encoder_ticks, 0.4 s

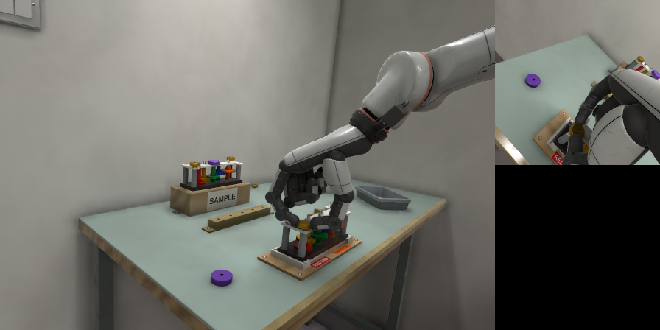R joints -35 -14 125 10 42 -43, 400 324 873, -1 0 -100, 58 82 0, 7, tips 25 47 154, 27 86 157, 9 64 89, -14 61 79, -31 59 72. Torso joints 302. Base. Camera -83 515 1065, 97 -16 -17, -15 -99 7
1645,1884,3474,2160,2521,1558,7,25,47,154,27,86,157,9,64,89,-14,61,79,-31,59,72,302,0,0,2048

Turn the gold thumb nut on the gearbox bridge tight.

1593,1861,3494,1962,2481,1895,0,27,64,146,29,67,147,9,64,89,-14,61,79,-31,59,72,302,0,0,2048
